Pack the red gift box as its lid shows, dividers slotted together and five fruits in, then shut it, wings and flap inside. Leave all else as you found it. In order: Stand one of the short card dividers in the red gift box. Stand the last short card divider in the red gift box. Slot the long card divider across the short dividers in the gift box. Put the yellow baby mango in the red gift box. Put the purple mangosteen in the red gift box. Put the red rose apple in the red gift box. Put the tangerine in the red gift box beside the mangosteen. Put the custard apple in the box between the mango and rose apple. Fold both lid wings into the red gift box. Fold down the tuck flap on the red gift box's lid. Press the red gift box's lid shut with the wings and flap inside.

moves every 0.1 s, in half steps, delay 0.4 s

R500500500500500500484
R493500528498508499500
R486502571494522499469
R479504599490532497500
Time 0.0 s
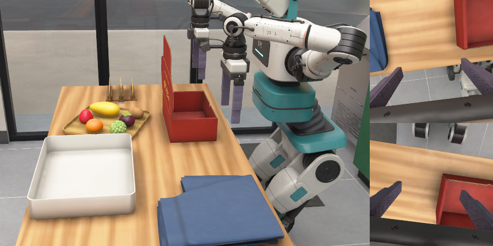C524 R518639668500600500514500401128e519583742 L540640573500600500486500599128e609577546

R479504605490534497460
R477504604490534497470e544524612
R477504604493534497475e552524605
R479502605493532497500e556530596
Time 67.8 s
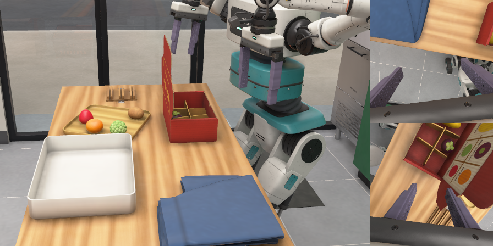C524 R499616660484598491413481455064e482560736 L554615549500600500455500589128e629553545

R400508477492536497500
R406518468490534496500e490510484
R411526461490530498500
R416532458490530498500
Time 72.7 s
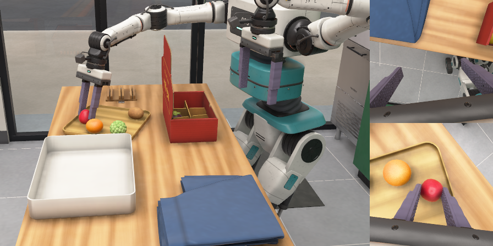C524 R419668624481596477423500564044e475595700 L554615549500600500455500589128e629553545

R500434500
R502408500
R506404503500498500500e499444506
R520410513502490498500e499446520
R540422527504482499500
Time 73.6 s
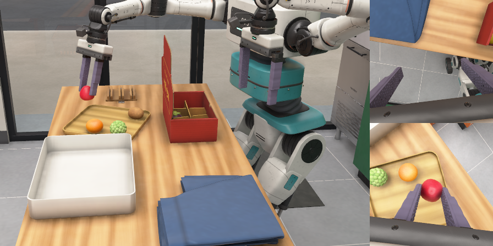C524 R423642627483596477419499558043e475581706 L554615549500600500455500589128e629553545

R570462544507468497500
R557468536507474497500
R552472531507476497500
R554472531507476497500
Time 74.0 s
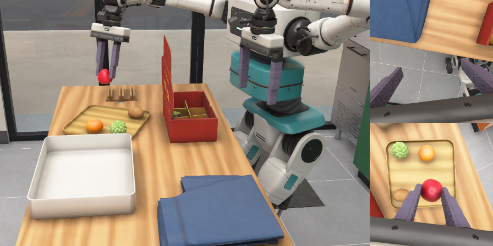C524 R437633636488597479408497539043e475576718 L554615549500600500455500589128e629553545

R566464539507470497500
R579456548507466497500
R579456548509466497500
R574460541509468495500e512478524
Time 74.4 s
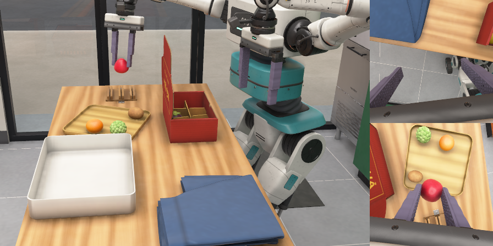C524 R450626644494598481402497519043e476573727 L554615549500600500455500589128e629553545

R571464534507470495500
R570468532507470497500
R574476529509468497500
R582486520509466497500
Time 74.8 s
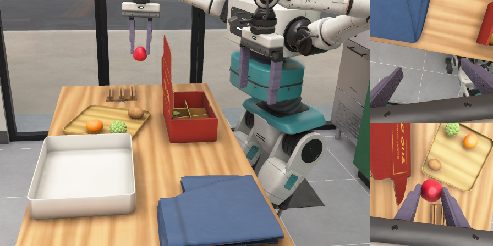C524 R466617654499599485400498495043e478570735 L554615549500600500455500589128e629553545

R588502509509464495500
R589520499509464495500
R587538488509464495500e492496464
R580550481507464497500
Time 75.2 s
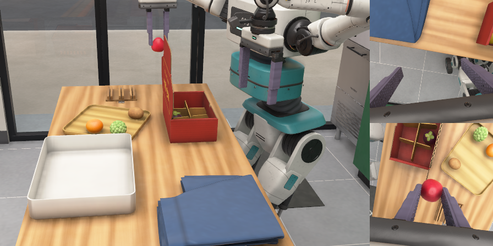C524 R482611661503600491404500471043e480566738 L554615549500600500455500589128e629553545

R569560473507464497500
R558566469507464497500
R543572463507464497500
R532578457507466497500
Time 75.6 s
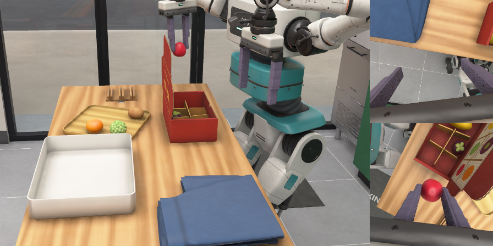C524 R504618659506600500418505443043e479565730 L554615549500600500455500589128e629553545

R523582457507468497500
R518580463504472499500
R510576477502482498500e498534461
R504568490500492500500
